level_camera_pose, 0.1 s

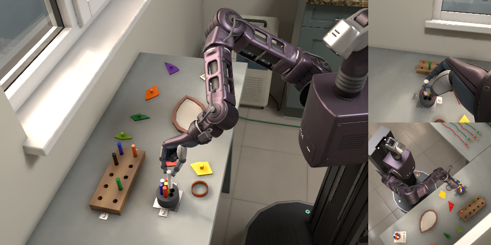R -75 733 574, -25 81 -53, -90 0 43, 2, tips 13 28 104, 14 49 105, 5 37 56, -8 35 50, -18 34 45. Base. Camera 874, -4 70 71, 100 5 0
R481683394475581447410500543002t500500500i500500500m500500500r500500500l500500500 B500500500

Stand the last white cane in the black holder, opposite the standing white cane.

R481689394475581447410500543000t500505499i501496499
